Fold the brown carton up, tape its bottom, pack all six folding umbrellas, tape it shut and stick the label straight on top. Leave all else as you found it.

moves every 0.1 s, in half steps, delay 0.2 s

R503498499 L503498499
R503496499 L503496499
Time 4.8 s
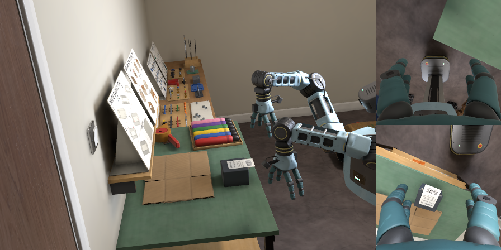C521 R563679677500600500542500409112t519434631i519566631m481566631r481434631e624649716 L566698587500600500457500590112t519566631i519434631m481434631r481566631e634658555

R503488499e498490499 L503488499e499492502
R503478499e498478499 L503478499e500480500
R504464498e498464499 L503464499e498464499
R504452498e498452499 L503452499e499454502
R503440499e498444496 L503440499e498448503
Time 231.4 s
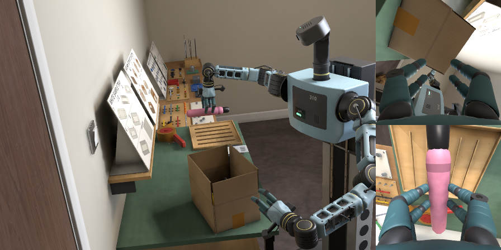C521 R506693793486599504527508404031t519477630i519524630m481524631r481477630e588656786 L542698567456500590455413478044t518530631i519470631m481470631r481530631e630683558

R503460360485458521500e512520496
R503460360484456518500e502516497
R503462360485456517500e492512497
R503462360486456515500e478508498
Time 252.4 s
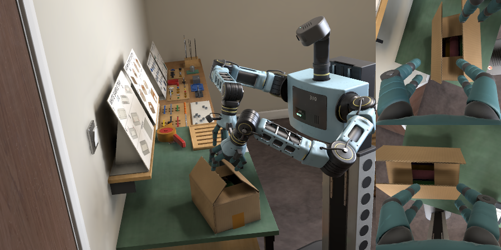C521 R516675634478597491464500593064t519460631i519540632m481540631r481460632e524622716 L513673593461583540591528531065t519541631i519460631m481459631r481545631e602661561

B500499500
Lr500499500 B497493502
B491482504
B484469507
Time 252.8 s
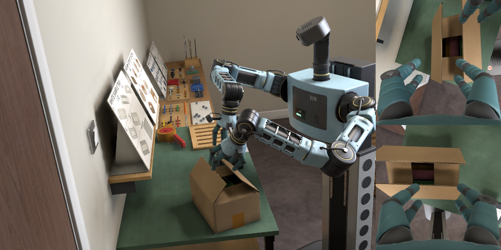C521 R516675635478597491464500593069t519457631i519543631m481543631r481457631e524622717 L513673594461583540591528531064t519540631i519460631m481459631r481540631e602661562

B478458509
B474449512
B472444513
B471444513
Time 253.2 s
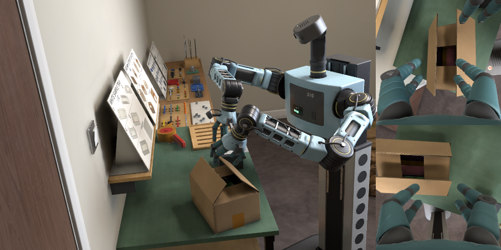C521 R517675651478597490461500592069t519457631i519543631m481543631r481457631e523622733 L515673609460583539590528533064t519540631i519460631m481459631r481540631e605661579

B473448512
B477454511
B482463508
B487475505
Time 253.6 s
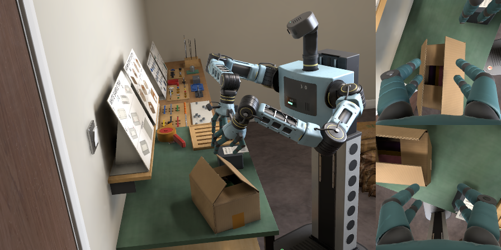C521 R517675672478597489458500591069t519457631i519543631m481543631r481457631e520622753 L517673630459583537589528537064t519540631i519460631m481459631r481540631e608661602

B494489502
hold
hold
hold
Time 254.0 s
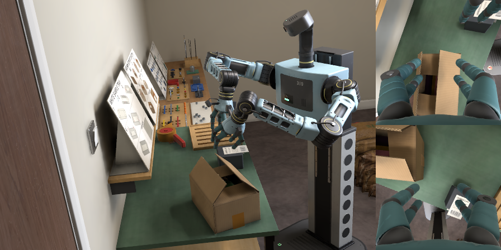C521 R517675678478597489457500590069t519457631i519543631m481543631r481457631e520622758 L517673636458583536588528538064t519540631i519460631m481459631r481540631e609661610

hold
hold
hold
hold
